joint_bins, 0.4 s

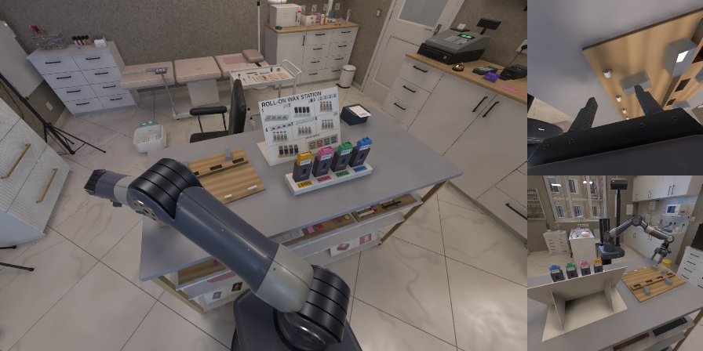R joints -45 65 45 -25 91 -48, 518 326 954, 7 -52 -85, 99 12 1, 70. Torso joints 551. Base. Head -18 48. Camera 16 130 1575, 64 -21 -74, -32 -95 0

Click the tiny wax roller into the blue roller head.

125 135 124 124 132 134 163 128 128 128 128 128 128
